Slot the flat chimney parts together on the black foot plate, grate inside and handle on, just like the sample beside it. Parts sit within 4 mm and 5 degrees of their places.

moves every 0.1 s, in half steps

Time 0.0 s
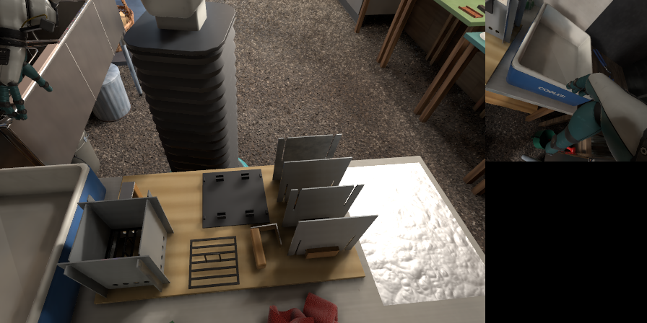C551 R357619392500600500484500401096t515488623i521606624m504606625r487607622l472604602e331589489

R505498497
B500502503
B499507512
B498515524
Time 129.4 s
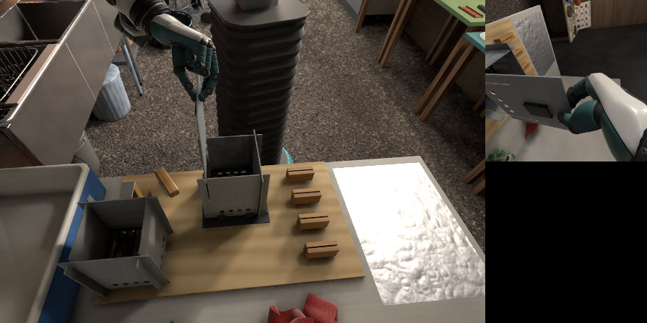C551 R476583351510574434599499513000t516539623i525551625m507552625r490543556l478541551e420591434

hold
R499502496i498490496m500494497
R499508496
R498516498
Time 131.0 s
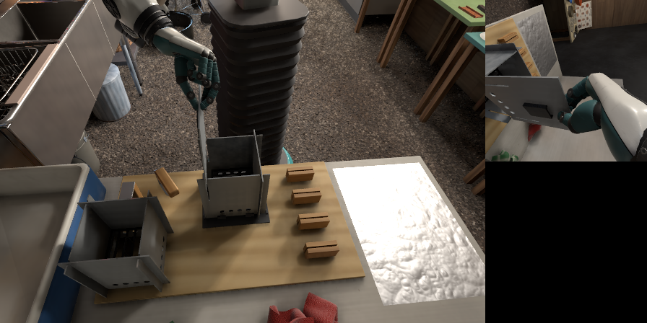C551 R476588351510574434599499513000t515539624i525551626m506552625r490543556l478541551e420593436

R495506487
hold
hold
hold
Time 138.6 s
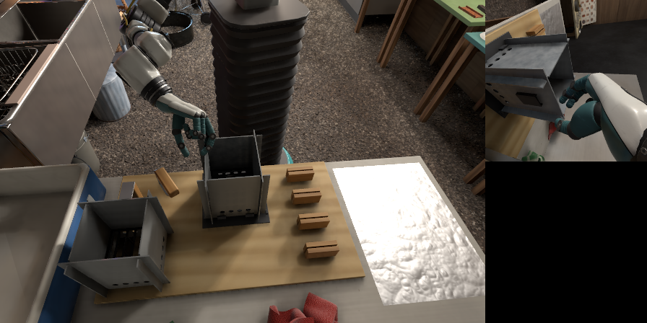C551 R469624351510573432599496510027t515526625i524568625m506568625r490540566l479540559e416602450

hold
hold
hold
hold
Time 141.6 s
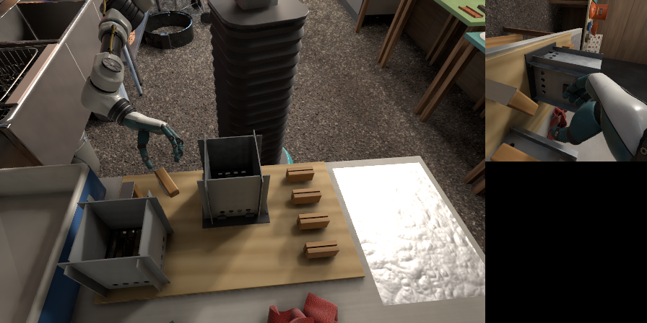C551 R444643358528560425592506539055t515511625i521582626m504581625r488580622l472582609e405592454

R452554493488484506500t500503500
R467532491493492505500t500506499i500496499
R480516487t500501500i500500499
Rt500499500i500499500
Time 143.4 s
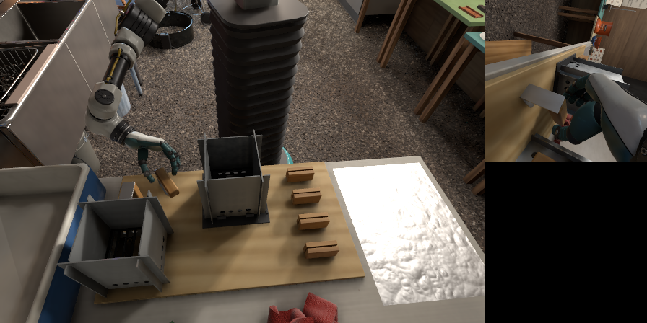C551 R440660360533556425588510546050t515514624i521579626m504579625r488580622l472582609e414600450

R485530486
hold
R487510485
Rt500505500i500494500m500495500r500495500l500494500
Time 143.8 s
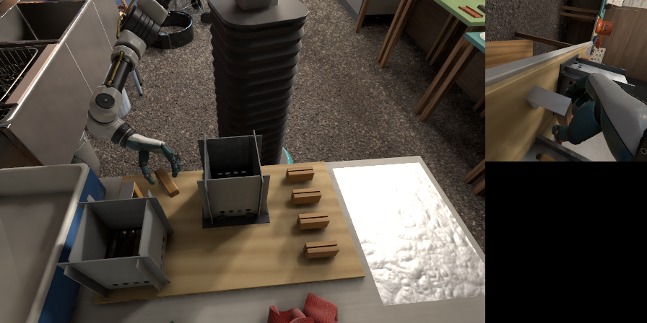C551 R439662360533556424588510546049t515515624i521579626m504579625r488580622l472581609e416601449

hold
Rt500505500i500493500m500495500r500495500l500494500
Rt500504500i500493500m500495500r500495500l500494500
Rt500504500i500493500m500495500r500495500l500494500
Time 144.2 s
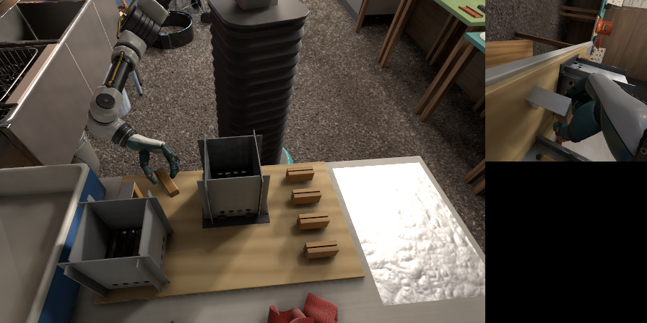C551 R440662360533557424588510546035t515520625i521570626m504572625r488573622l472573609e416601449

Rt500504500i500493500m500495500r500495500l500494500
Rt500505500i500498499m500495500r500495500l500495500
Rt500500499m500495500r500495500l501495500
Rm500495500r500495500l501495500
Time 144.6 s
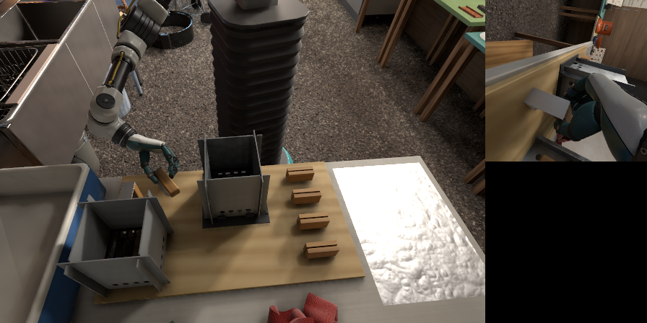C551 R440662360533557424588510546030t515522624i521567625m504567626r488567622l472566609e416601449

Rt500508499i500494499m500499499r500493500l500496500
Rt501521495i500488497m500497498
Rt503531491i500484496m500494497
Rt503531489i499482494m500492497
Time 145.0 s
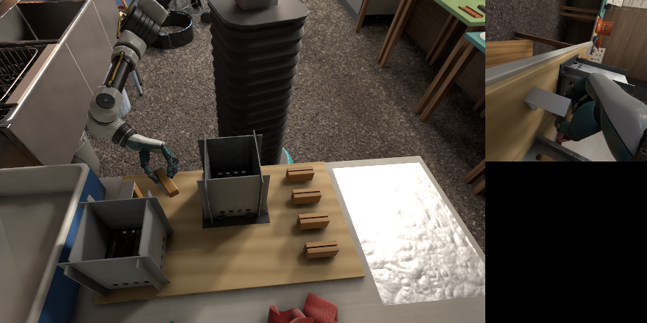C551 R440662360533556424588510546025t515526624i522566626m504567625r488561622l472563609e416601449

Ri499481494m501491497l500499500
Rt503528490i499480493m501490496
Ri499479493
hold
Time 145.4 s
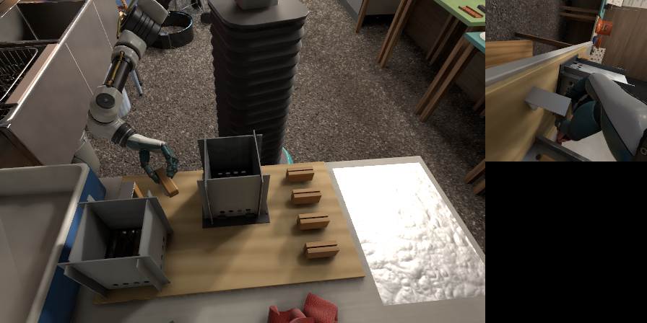C551 R440662360533557425588510546025t515527624i521566626m504567625r488560622l472562609e416601449

hold
R487494485
R487478485
R487462485
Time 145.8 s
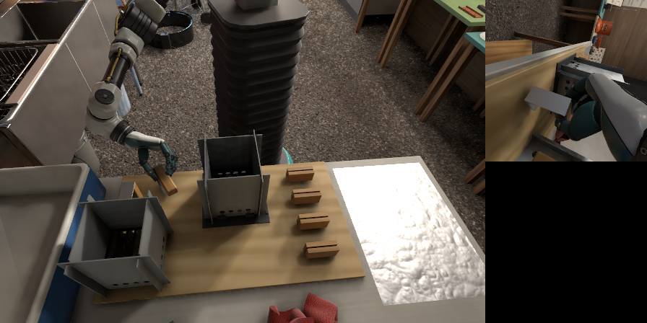C551 R439658360533557425588510546025t515527624i521566626m504567625r488560622l472562609e414600450

R487458487
R489462487
R491470486
R489486483498500500500
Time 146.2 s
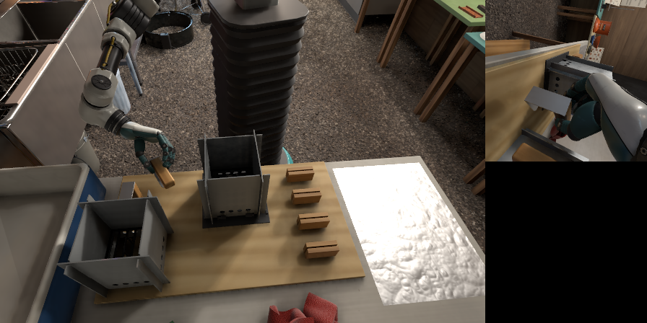C551 R439650360533557425588510546025t515527624i521566626m504567625r488560622l472562609e409596453

R489498483
hold
hold
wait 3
R485506486
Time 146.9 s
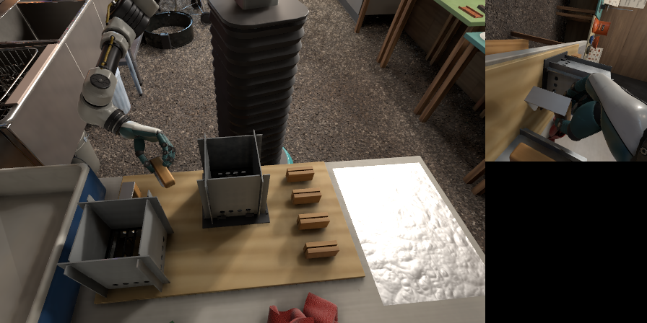C551 R440650360534556425588510546025t515527624i521566626m504567625r488560622l472562609e408595452

hold
hold
hold
R489502483504506499500
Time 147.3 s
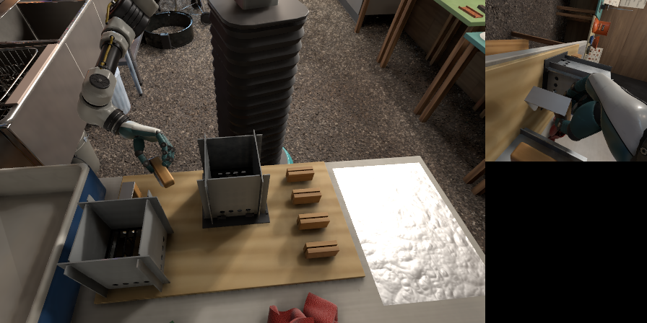C551 R439650360534556425588510546025t515527624i521566626m504567625r488560622l472562609e408595453

R492500482509512496500
R494498480514516493500
R497498479517518489500
R497494477521522488500
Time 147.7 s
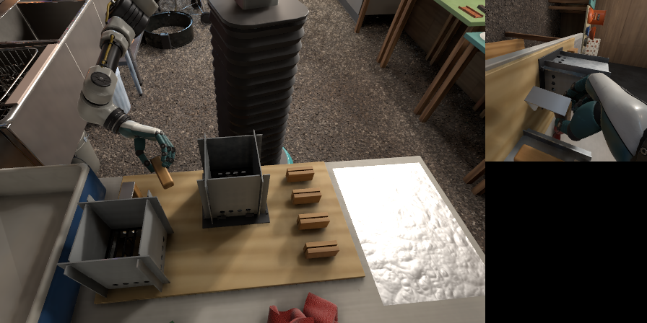C551 R440649359530562428592501539025t515527624i521566626m504567625r488560622l472562609e408595452

R499492477523526487500
R497492477525526487500
R499492477526526485500
R499492475526528485500
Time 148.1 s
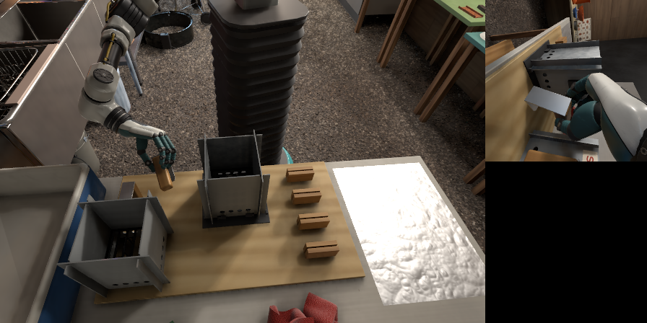C551 R442647358525572436597486521025t515527624i521566626m504567625r488560622l472562609e408594452

R499492475525528487500
R497492475525526487500
R497492475525526487500
R495494476525528487500
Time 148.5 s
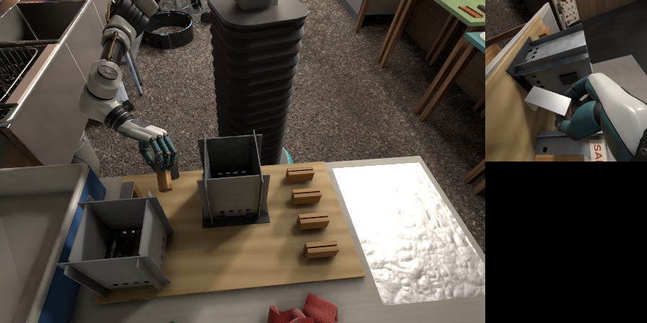C551 R444644356521582446597474499025t515527624i521566626m504567625r488560622l472562609e409595451

R497494477525528487500
R497492477525528487500
R497492475525526487500
R496492474525526487500
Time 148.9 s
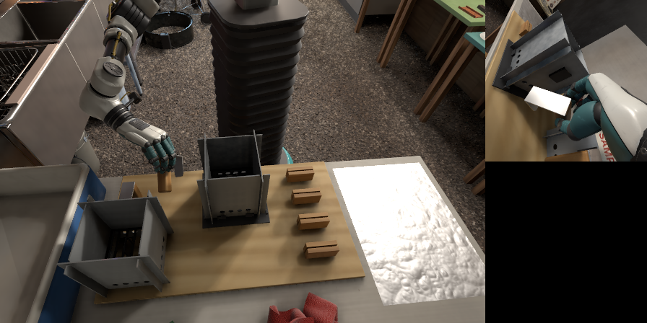C551 R445642355521589459591467476025t515527624i521566626m504567625r488560622l472562609e409595451

R495494476525528487500
R495494476525528487500
R497494477525528487500
R497494477525528487500
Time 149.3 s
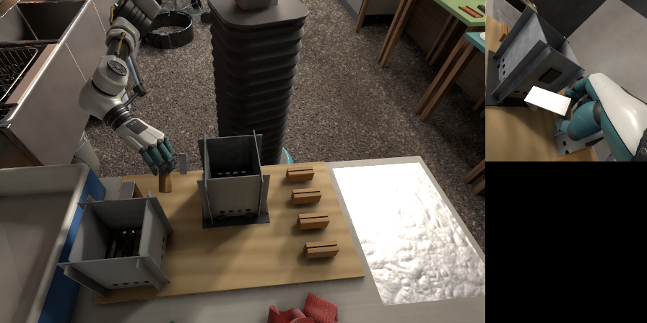C551 R447640353524593472582465454025t515527624i521566626m504567625r488560622l472562609e411596449

R497496477525526487500
R495496476525526487500t503527491i499478492m500491497
R493496476526528485500
R495494476528528486500
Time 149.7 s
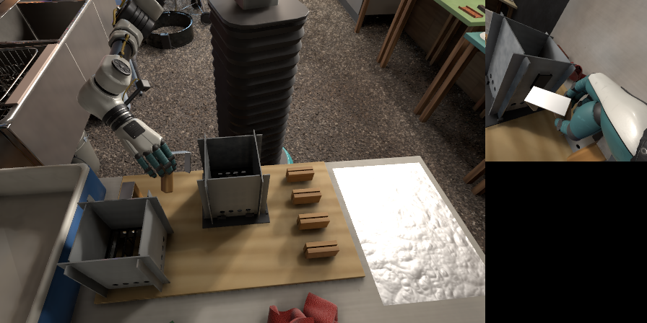C551 R449638352529594483570467436025t515527624i520566626m504567625r488560622l472562609e413597447

R495494476527528488500
R495494476525526487500
R497496479525526487500
R497496479527528488500
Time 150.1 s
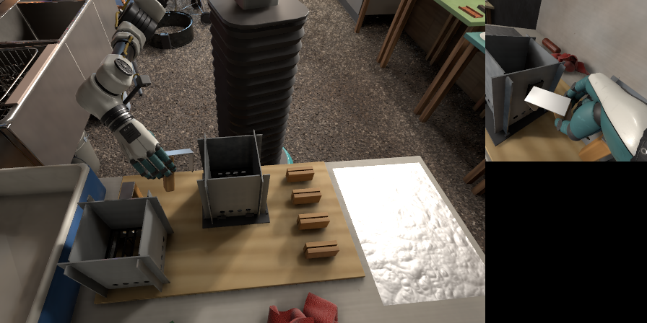C551 R450636350538592497552476418025t515527624i520566626m504567625r488560622l472562609e416598445

R497496477527528488500
R495496478525526487500
R495496478525526487500
R497498479528526486500
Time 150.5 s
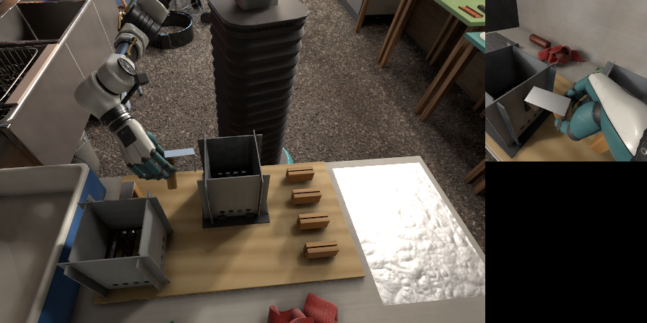C551 R452634349546589506536487408025t515527624i520566626m504567625r488560622l472562609e418598443

R497496477527526488500
R497496479525524489500
R496498481521522490500
R496500483516518491500
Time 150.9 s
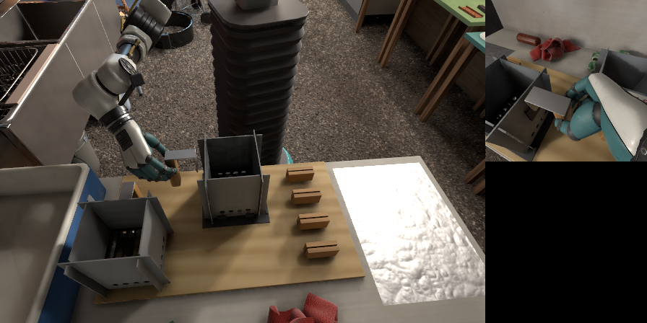C551 R453632347556581513518504402025t515527624i520566626m504567625r488560622l472562609e421599440

R493500484514514493500
hold
R491504486
hold
R493504486500502500500
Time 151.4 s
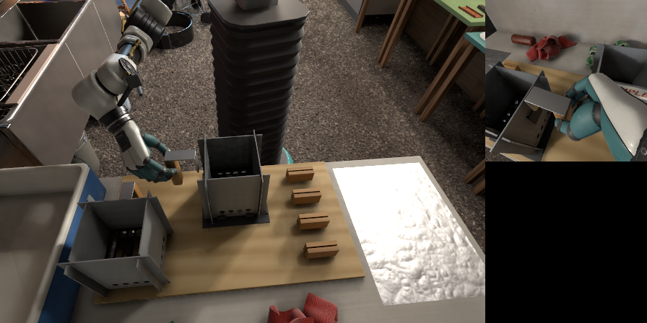C551 R454631347560579515512509401025t515527624i520566626m504567625r488560622l472562609e422599439

hold
R491506488
R494506490500500500500
R500508492502498498500
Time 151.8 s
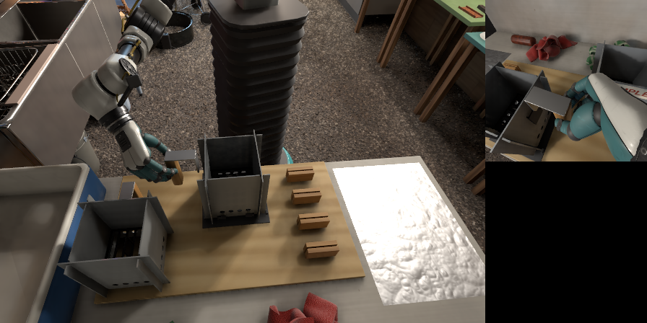C551 R454631347560578515512510401025t515527624i520566626m504567625r488560622l472562609e422599439

R504508493503496497500
R506508493503494497500
R504512493503494497500t502527491
R502516492
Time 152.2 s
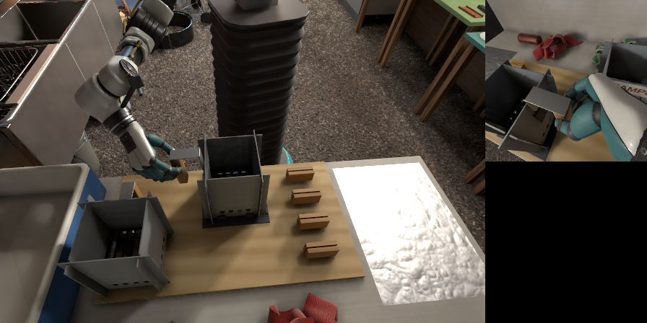C551 R457632348562577519516511402025t515527624i520566626m504567625r488560622l472562609e423599438

R496518489
R494518488501500504500
R491518488501500506500
R491514488499500506500
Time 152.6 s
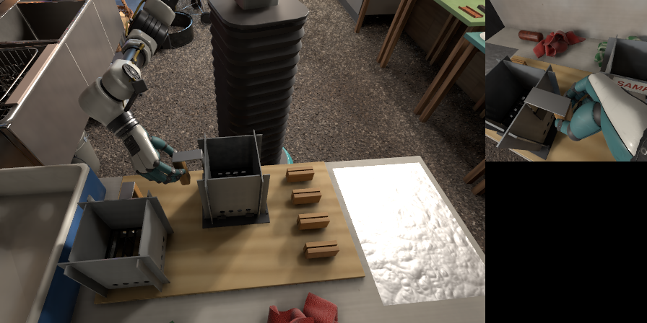C551 R458635349560577520517512402025t515527624i520566626m504567625r488560622l472562609e425600438

R491512488499502506500
hold
hold
hold
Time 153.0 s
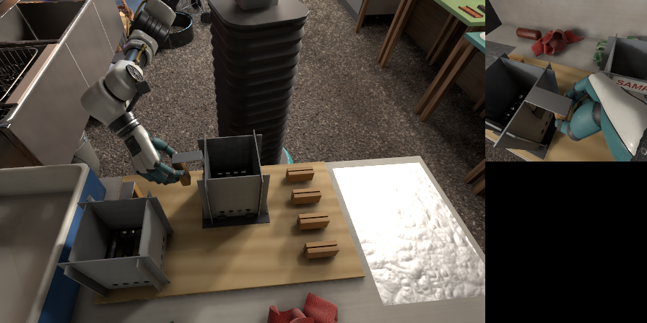C551 R457636349559578519517512402025t515527624i520566626m504567625r488560622l472562609e425601439

R492508488499500504500
R494508488500500508500
R494508488500502510500
R495508487500502510500
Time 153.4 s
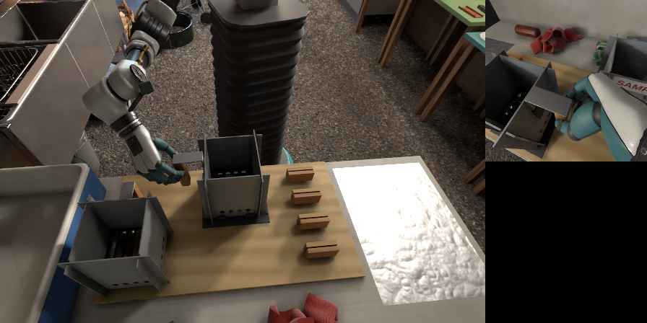C551 R458636349556581519516512402025t515527624i520566626m504567625r488560622l472562609e426601439

R494514488500500510500
R494520488500500508500
R494526488499500506500
R494528488499502504500
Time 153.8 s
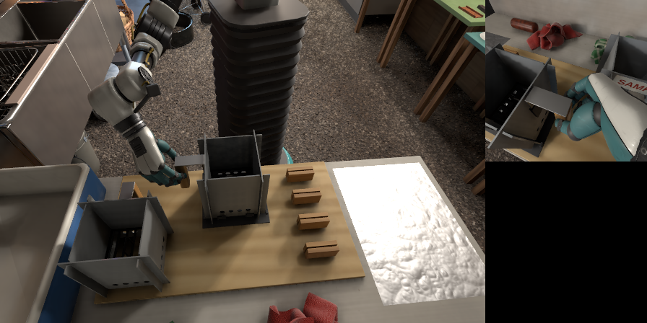C551 R458639349551584519516513402025t515527624i520566626m504567625r488560622l472562609e427603439

hold
R494510490500500502500
R492506488
R492506488t503527491i500477491
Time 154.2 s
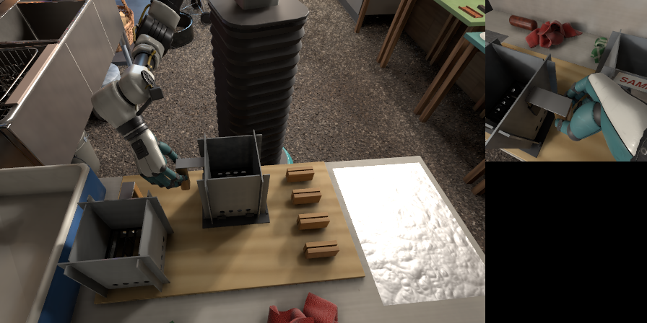C551 R458641349550584519515512402025t515527624i520566626m504567625r488560622l472562609e428604439

hold
R492510488
R492516488503500497500
R492522488
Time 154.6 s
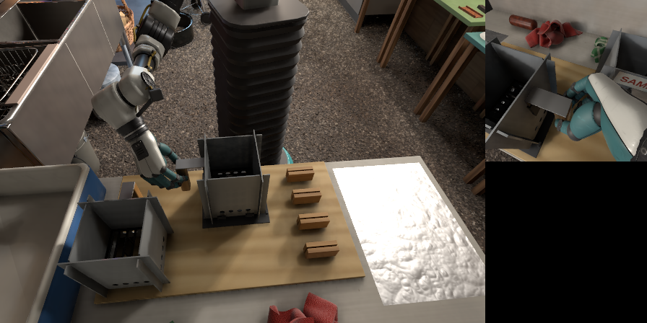C551 R458641349550584519516512402025t515526624i521566626m504567625r488560622l472562609e429603439

R492526488501500496500
R492528488
R492526488
R492522488
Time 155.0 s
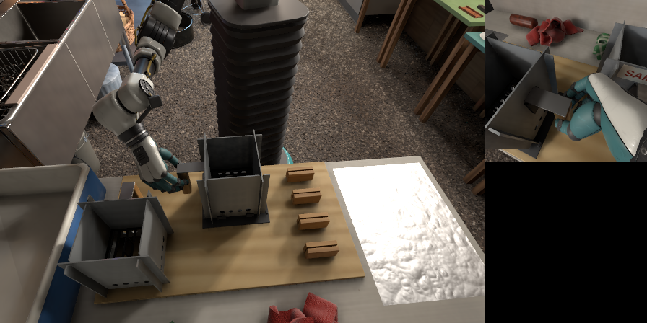C551 R458646349553583520516513402025t515526624i521566626m504567625r488560622l472562609e430604438

hold
hold
hold
Rt502514497i499488497m500496499
